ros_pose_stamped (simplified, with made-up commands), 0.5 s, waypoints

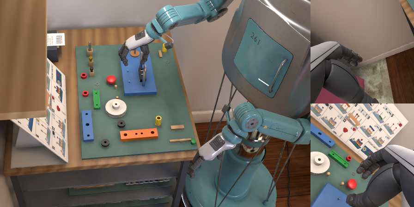R 363 -360 954, 3 -1 -100, 88 -48 3, 45, tips 15 16 124, 24 76 126, 6 77 126. L 391 124 921, 0 0 -100, -100 0 0, 96, tips 15 12 123, 21 -106 124, 4 -106 125. Base. Camera 1028 626 2105, -41 -51 -76, -83 55 8
right_pose: {position: {x: 0.3626, y: -0.3595, z: 0.9538}, orientation: {x: 0.859, y: 0.511, z: 0.007, w: 0.013}}
right_gripper: {position: 0.0452}
right_thumb: {thumb_x: 0.0154, thumb_y: 0.0164, thumb_z: 0.1244}
right_index: {index_x: 0.0241, index_y: 0.0764, index_z: 0.1257}
right_middle: {middle_x: 0.0063, middle_y: 0.0767, middle_z: 0.1255}
left_pose: {position: {x: 0.3908, y: 0.1239, z: 0.9211}, orientation: {x: -0.707, y: 0.707, z: 0.000, w: 0.000}}
left_gripper: {position: 0.0960}
left_thumb: {thumb_x: 0.0152, thumb_y: 0.0119, thumb_z: 0.1231}
left_index: {index_x: 0.0212, index_y: -0.1056, index_z: 0.1243}
left_middle: {middle_x: 0.0041, middle_y: -0.1062, middle_z: 0.1253}
base: {forward: 0.0000, left: 0.0000, turn_left: 0.000}

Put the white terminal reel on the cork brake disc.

right_pose: {position: {x: 0.4567, y: -0.3110, z: 0.8906}, orientation: {x: 0.880, y: 0.475, z: 0.009, w: 0.014}}
right_gripper: {position: 0.0457}
right_thumb: {thumb_x: 0.0154, thumb_y: 0.0159, thumb_z: 0.1241}
left_pose: {position: {x: 0.3904, y: 0.1242, z: 0.9211}, orientation: {x: -0.707, y: 0.707, z: 0.000, w: 0.000}}
base: {forward: -0.0002, left: -0.0001, turn_left: 0.000}
